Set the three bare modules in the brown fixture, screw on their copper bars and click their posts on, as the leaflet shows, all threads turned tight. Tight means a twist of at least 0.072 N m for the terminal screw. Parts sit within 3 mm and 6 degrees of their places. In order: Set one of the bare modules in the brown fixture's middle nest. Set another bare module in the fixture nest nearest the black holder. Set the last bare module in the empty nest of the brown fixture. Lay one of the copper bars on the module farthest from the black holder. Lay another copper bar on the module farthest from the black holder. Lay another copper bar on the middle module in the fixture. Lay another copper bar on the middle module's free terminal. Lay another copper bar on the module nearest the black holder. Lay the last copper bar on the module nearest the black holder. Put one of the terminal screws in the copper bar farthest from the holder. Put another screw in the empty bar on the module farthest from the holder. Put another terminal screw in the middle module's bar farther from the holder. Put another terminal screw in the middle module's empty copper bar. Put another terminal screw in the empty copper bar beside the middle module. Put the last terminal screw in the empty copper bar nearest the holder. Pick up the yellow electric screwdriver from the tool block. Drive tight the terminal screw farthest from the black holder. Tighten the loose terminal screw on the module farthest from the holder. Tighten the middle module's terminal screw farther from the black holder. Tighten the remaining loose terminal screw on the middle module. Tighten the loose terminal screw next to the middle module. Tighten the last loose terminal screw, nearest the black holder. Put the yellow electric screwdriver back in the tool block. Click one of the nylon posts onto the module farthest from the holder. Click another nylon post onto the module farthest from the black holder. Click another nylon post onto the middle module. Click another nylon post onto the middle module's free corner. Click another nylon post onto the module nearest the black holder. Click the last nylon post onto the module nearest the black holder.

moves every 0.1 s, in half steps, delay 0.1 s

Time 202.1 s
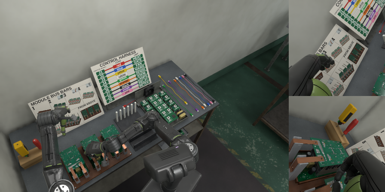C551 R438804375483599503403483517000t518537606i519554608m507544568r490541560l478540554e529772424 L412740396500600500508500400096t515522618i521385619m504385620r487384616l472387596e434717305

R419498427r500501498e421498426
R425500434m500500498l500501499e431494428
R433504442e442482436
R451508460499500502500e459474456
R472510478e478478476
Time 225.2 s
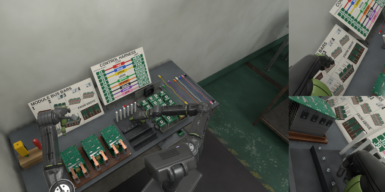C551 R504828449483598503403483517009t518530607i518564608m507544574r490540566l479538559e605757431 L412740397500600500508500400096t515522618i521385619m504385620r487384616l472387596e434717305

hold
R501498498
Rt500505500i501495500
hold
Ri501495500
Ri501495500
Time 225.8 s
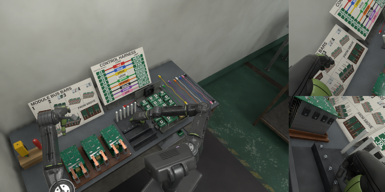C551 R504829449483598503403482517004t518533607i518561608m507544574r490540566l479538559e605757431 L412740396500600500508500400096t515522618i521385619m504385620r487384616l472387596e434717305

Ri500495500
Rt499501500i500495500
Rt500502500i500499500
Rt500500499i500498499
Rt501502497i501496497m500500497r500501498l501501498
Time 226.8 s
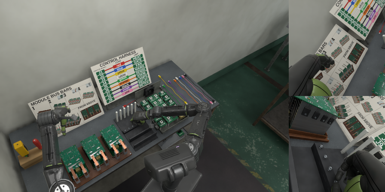C551 R504829449483598503403482517000t518535606i519554607m507544570r490540562l479540556e605757431 L412740397500600500508500400096t515522618i521385619m504385620r487384616l472387596e434717305

Rm500500497r500500497l500500498
hold
Rm500500497r500501498l500501498
R499498496
hold
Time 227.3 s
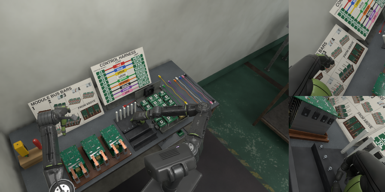C551 R504829449483598503403482517000t518536606i519555608m507544566r490541559l479540553e605757431 L412740396500600500508500400096t515522618i521385619m504385620r487384616l472387596e434717305

Rm500501499r500501499l500501499
R499498496
hold
hold
R499492496
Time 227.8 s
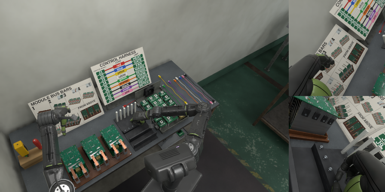C551 R504829449483598503403482517000t518536606i519555608m507545564r490542558l478541552e605757431 L412740397500600500508500400096t515522618i521385619m504385620r487384616l472387596e434717305

R499484496
R500476498
R501472498t500502499i500497499m500500501
R501458494t500501499i500498499m500499502r500500501l501499501
R497442486m500499503r500500502l501499502
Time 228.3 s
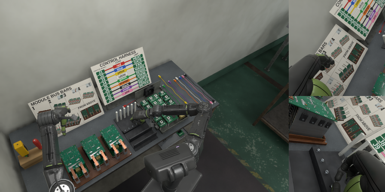C551 R504823449483598503403482517000t518536606i519554608m507545565r490542558l478541552e607756431 L412740397500600500508500400096t515522618i521385619m504385620r487384616l472387596e434717305

R489434464
R481434437i500498499
R475440422
R469446415
R457460414
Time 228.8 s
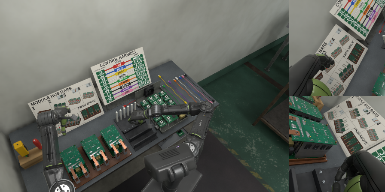C551 R499808435483598503403482517000t518536606i519554608m507544567r490542560l479540554e607754430 L412740396500600500508500400096t515522618i521385619m504385620r487384616l472387596e434717305

R444472419t501503499e435506528
R434486423i501497499e415504531
R429494425r500500499e402514528
R427498427t500502500i500498499e398520522
R425498425r499500500e391516516
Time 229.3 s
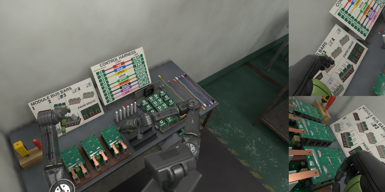C551 R481804413483598503403483517000t518536606i519553608m507544567r490542559l479540554e583757438 L412740397500600500508500400096t515522618i521385619m504385620r487384616l472387596e434717305

R427496427
R427496425m500500501r500500501l500500501
R427498427
R425498427
R427498427e393504474
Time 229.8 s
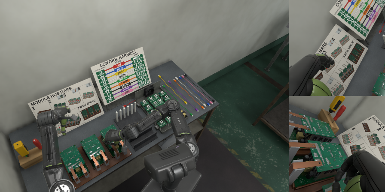C551 R462803395483598503403483517000t518536606i519554608m507544568r490541560l479540555e559760438 L412740396500600500508500400096t515522618i521385619m504385620r487384616l472387596e434717305

R429498428
R433502434
R441506444
R460510460
R476510479
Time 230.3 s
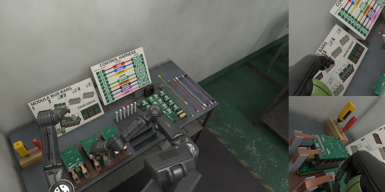C551 R444805378483598503403483517000t518536606i519553608m507544568r490541560l479540555e533763429 L412740396500600500508500400096t515522618i521385619m504385620r487384616l472387596e434717305

R492506492
hold
hold
hold
hold
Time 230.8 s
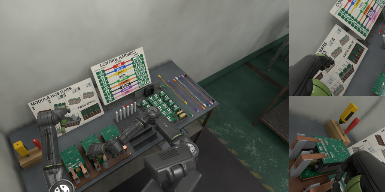C551 R442806377483598503403482517000t518536606i519553608m507544568r490541560l479540555e529764426 L412740396500600500508500400096t515522618i521385619m504385620r487384616l472387596e434717305

hold
R502498501
hold
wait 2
R500498502501500504500
R499498502500500508500
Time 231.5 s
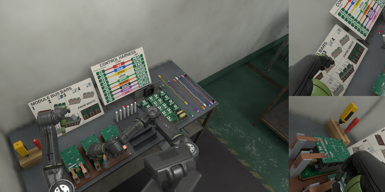C551 R442806377482598503403482517000t518536606i519553608m507544568r490541560l479540555e529764426 L412740396500600500508500400096t515522618i521385619m504385620r487384616l472387596e434717305

R497498505501500512500
R496498507502500516500
R496498509502500516500
R496500507503500514500
R495500505502500510500
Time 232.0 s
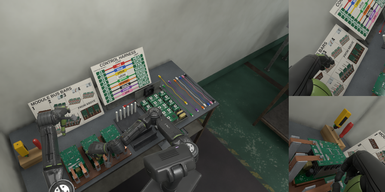C551 R440806379469595505406469516000t518536606i519553608m507544568r490541560l479540555e533768428 L412740396500600500508500400096t515522618i521385619m504385620r487384616l472387596e434717305

R497502505
R499502502
hold
hold
hold
R502498500
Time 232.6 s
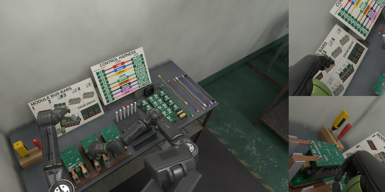C551 R439807380468594505407467516000t518536606i519553608m507544568r490541560l479540555e533769428 L412740396500600500508500400096t515522618i521385619m504385620r487384616l472387596e434717305

R500500502e500494502
R499502502
R497502503
R499504502
R500506502
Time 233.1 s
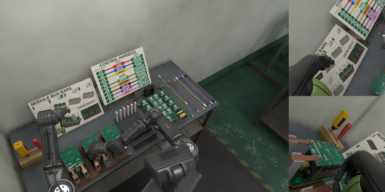C551 R438808381468594505407467516000t518536606i519553608m507544568r490541560l479540555e533769428 L412740396500600500508500400096t515522618i521385619m504385620r487384616l472387596e434717305

R502506501
R502504500
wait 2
R502498500
hold
Rt501502499
R502500500t500501500i500499500
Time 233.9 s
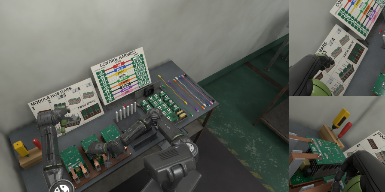C551 R438809381468594505407467516000t518536606i519553608m507544568r490541560l479540555e534770427 L412740396500600500508500400096t515522618i521385619m504385620r487384616l472387596e434717305

R502502500t500499500i500501500
Rt500496500i500504500
Rt500494500i499506500
Rt500491501i499510500m500500502r500500502l500500502
Rt500495500m500500504
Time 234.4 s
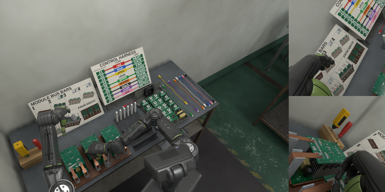C551 R438810381468594505407467516003t518533607i519557608m507544568r490541560l479540555e534770427 L412740396500600500508500400096t515522618i521385619m504385620r487384616l472387596e434717305

Rt500499500m499500505
Rr500500502l500500502
R503486497m500500503
R504474501r500500502
R517466512m500500501r500500502
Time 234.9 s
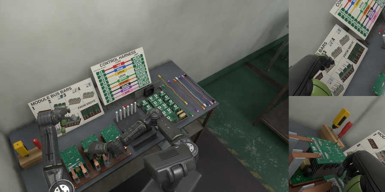C551 R439808381468594505407467516010t518529607i518564608m506544574r490541564l478540558e534769428 L412740396500600500508500400096t515522618i521385619m504385620r487384616l472387596e434717305

R533466527500500498500l500499501
R556478544499500496500r500499501e559472533
R572494559499498494500r500499501
R582502567498498492500l501500501
R582502567500500492500
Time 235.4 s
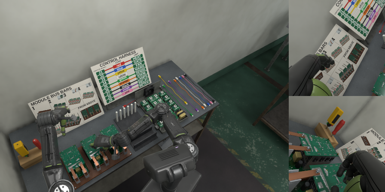C551 R449803390470595505406470516010t518529607i518564608m506544574r490541566l478539559e546764434 L412740396500600500508500400096t515522618i521385619m504385620r487384616l472387596e434717305

R579500565501500494500e599476520
R579502565499500494500
R579502565498500492500
R579502565500500492500
R579502565500500492500
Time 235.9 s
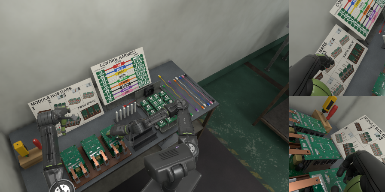C551 R473804411477597504404477516010t518529607i518564608m506544574r490540566l479539560e580758439 L412740396500600500508500400096t515522618i521385619m504385620r487384616l472387596e434717305

R577504566498500492500
R570512570499500494500
R559522574501500496500
R543538578e542490486
R531550579500500498500
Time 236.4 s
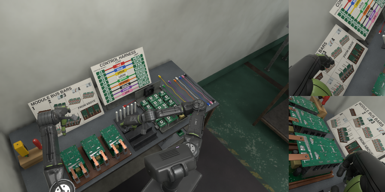C551 R492809430482598503403481516010t518529607i518564608m506544574r490540566l479539560e600754434 L412740396500600500508500400096t515522618i521385619m504385620r487384616l472387596e434717305

R523552571
R520554557
R515542527
R510526500
R506512492
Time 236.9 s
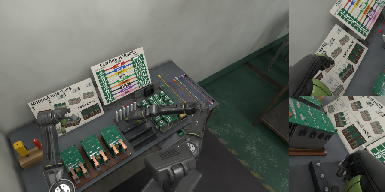C551 R497821445482598502403482516010t518529607i518564608m506544574r490540566l479539560e602756433 L412740397500600500508500400096t515522618i521385619m504385620r487384616l472387596e434717305

hold
hold
R500498498
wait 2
R499496496
R499496494
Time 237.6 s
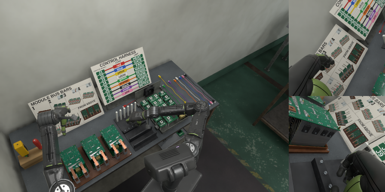C551 R498823444482598503403482516010t518529607i518564608m506544574r490540566l479539560e602756433 L412740397500600500508500400096t515522618i521385619m504385620r487384616l472387596e434717305

hold
R499498496
hold
hold
R500506500
R500512500
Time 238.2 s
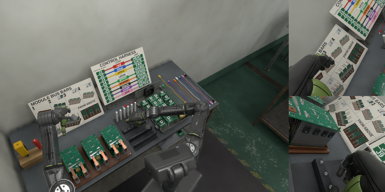C551 R498823444482598503403482516010t518529607i518564608m506544574r490540566l479539560e602756433 L412740396500600500508500400096t515522618i521385619m504385620r487384616l472387596e434717305

R500518500
R500518500
R500516498
R500512498
R501506498
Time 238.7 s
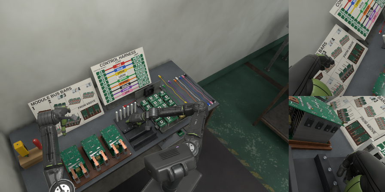C551 R498829445482598503403482516010t518529607i518564608m506544574r490540566l479539560e600758433 L412740397500600500508500400096t515522618i521385619m504385620r487384616l472387596e434717305

R501500498
hold
Rt500505500i500495500
hold
Ri500495500
Ri501495500
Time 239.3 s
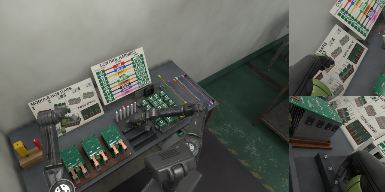C551 R498829445482598503403482516005t518533607i518561608m506544574r490540566l479539560e600758433 L412740396500600500508500400096t515522618i521385619m504385620r487384616l472387596e434717305

Rt500501500i501495500
Rt500501500i501495500
Rt500502500i501495500
Rt500501500i500499500
Rt500501498i500498498m500500499r500500499l500500499
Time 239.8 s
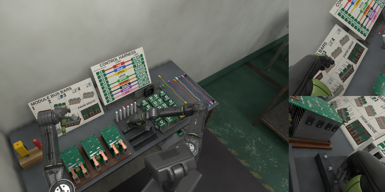C551 R498829445482598503403482516000t518535607i519555609m506544574r490540566l479539560e600758433 L412740396500600500508500400096t515522618i521385619m504385620r487384616l472387596e434717305

Rt500503497i500497497m500500497r500500497l500500497
hold
Ri501496498m500500497r500500497
Rt500502499i500497499m500500497r500500497l500500498
Rm500500497l500500498
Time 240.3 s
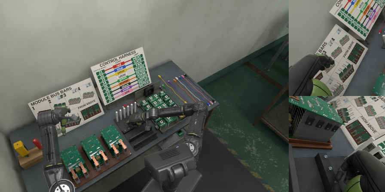C551 R498829445482598503403482516000t517535606i519555607m506544571r490540563l479540557e600758433 L412740396500600500508500400096t515522618i521385619m504385620r487384616l472387596e434717305

Rm500500497r500501498l500501498
hold
R500492498
R501484498
R501476498
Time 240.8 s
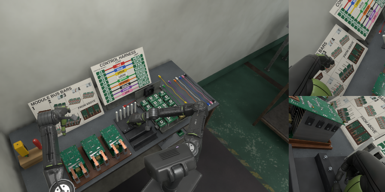C551 R498828445482598503403482516000t517535606i519554608m506544567r490541560l479541555e601757433 L412740397500600500508500400096t515522618i521385619m504385620r487384616l472387596e434717305

R501472496
R499456494
R497440486
R491432461
R484434434
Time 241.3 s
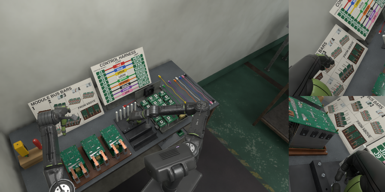C551 R497817443482598503403482517000t517535606i519554608m506544567r490541560l479541555e603755432 L412740397500600500508500400096t515522618i521385619m504385620r487384616l472387596e434717305

R477438419
R469444415
R457460416e447492521
R445476415t501503499e422496525
R435490417r499500499e405506525
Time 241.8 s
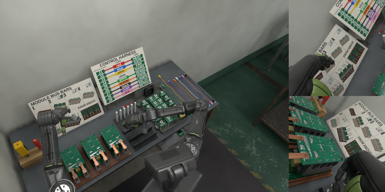C551 R489804422482598503403482517000t517535606i519554608m506544567r490541560l479541555e592753436 L412740396500600500508500400096t515522618i521385619m504385620r487384616l472387596e434717305

R429496418m500500499r499501499l500500499e394518519
R430498422e390514512
R430498422m500500501l501500500e388514504
R430498420m500500501r500500501e384514495
R430498420
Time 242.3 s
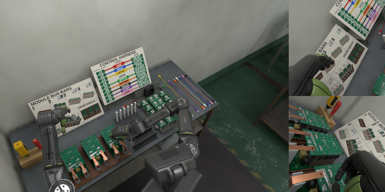C551 R470803401483598503403482517000t518535606i519554608m506544567r490542559l479541554e563757439 L412740397500600500508500400096t515522618i521385619m504385620r487384616l472387596e434717305

R436502429
R442504440
R459508458
R476510477
R491508490
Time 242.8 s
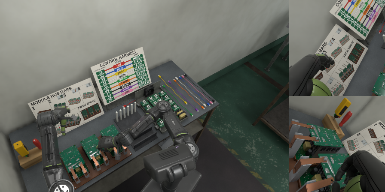C551 R455805386483598503403482516000t518535606i519554608m506544568r490542560l479541554e544760434 L412740396500600500508500400096t515522618i521385619m504385620r487384616l472387596e434717305

hold
hold
hold
hold
hold
R502498500
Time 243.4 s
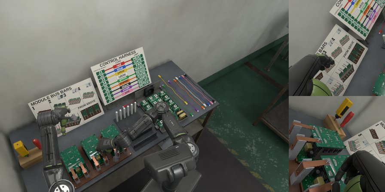C551 R454806385482598503403482516000t518535606i519554608m506544568r490542560l479541554e542761433 L412740396500600500508500400096t515522618i521385619m504385620r487384616l472387596e434717305

R504498501
hold
hold
hold
R498498500499500496500
R495498503500500492500
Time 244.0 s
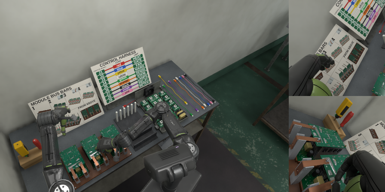C551 R454806385483598503403482516000t518535606i519554608m506544568r490542560l479541554e542761433 L412740396500600500508500400096t515522618i521385619m504385620r487384616l472387596e434717305

R493498504501500487500e480478494
R491500506502500483500
R489498507502500483500
R492500508501500485500
R495502505500500490500
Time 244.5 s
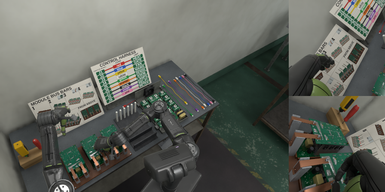C551 R452806387496600504401495516000t518535606i519554608m506544568r490542560l479541554e537756432 L412740396500600500508500400096t515522618i521385619m504385620r487384616l472387596e434717305

R497502505
hold
hold
hold
R502500500
R502502500
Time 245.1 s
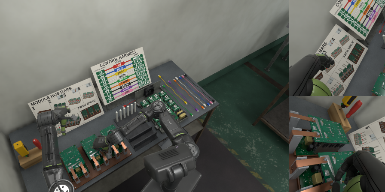C551 R451807388499600504401498516000t518535606i519554608m506544568r490542560l479541554e536756431 L412740396500600500508500400096t515522618i521385619m504385620r487384616l472387596e434717305

R500504502
R501504504
R502506501
R502506500
R502504500
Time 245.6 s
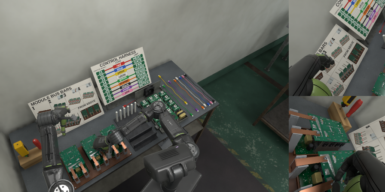C551 R451809389499600504401498516000t518535606i519554608m506544568r490542560l479541554e537757431 L412740396500600500508500400096t515522618i521385619m504385620r487384616l472387596e434717305

R502504500
hold
hold
hold
R502500500t500501500i500499500
R502502500t500499500i500499500
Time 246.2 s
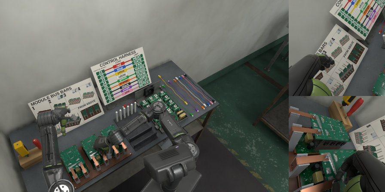C551 R451810389499600504401498516000t518536606i519554608m506544568r490542560l479541554e537758431 L412740396500600500508500400096t515522618i521385619m504385620r487384616l472387596e434717305

Rt500498500i500502500
Rt500495500i499505500
Rt500493501i499511500m500500502r500500501l500499501
Rt500496500m500499503r500499503
Ri500505500m500500505r500498503l500500502
R501496498i500501500m500500504r500498503l500500502
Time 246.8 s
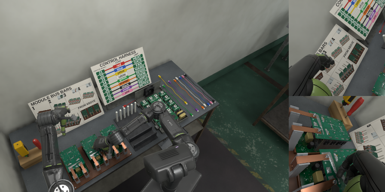C551 R451810389499600504401498516009t518529607i518563608m506543569r490541561l479540555e537758431 L412740396500600500508500400096t515522618i521385619m504385620r487384616l472387596e434717305

R501486498m500500503r500500502
R504474499m500500502r500500502l500500502
R515466513500500502500
R533466527501500504500r500500502
R556480546499500506500l501500501e575486529
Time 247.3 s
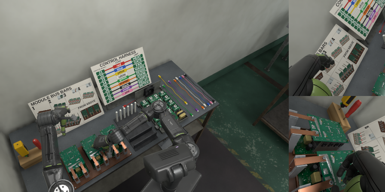C551 R452806390498600504401498516009t518530606i518564608m506543574r490540565l478540558e538756432 L412740396500600500508500400096t515522618i521385619m504385620r487384616l472387596e434717305

R573494563500500510500 Le502500501
R580504569498500511500
R580504569498500511500l500499501
R580508569500500510500
R576504570500500510500
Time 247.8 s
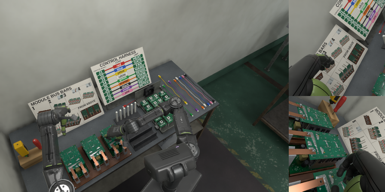C551 R472805409489599503402488517009t518530606i518564608m506543574r490540566l479539559e573755439 L412740397500600500508500400096t515522618i521385619m504385620r487384616l472387596e434716305

R571512574500500508500
R561524576499500506500
R546538580
R532548581
R522552573
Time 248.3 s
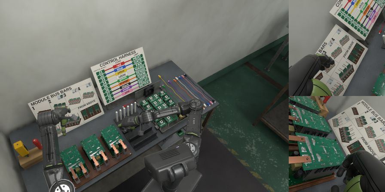C551 R487810427483598503403482516009t518530606i518564608m506543574r490540566l479539560e594756436 L412740396500600500508500400096t515522618i521385619m504385620r487384616l472387596e434716305

R518550557
R513542530
R508528508
R505514495
hold
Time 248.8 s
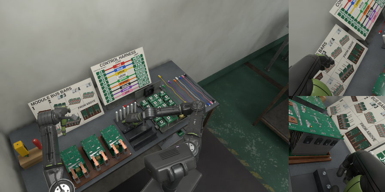C551 R492823440483599503403483516009t518530606i518564608m506543574r490540566l479539560e597758435 L412740397500600500508500400096t515522618i521385619m504385620r487384616l472387596e434716305

R499498496500500502500
hold
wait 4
R499496496
hold
hold
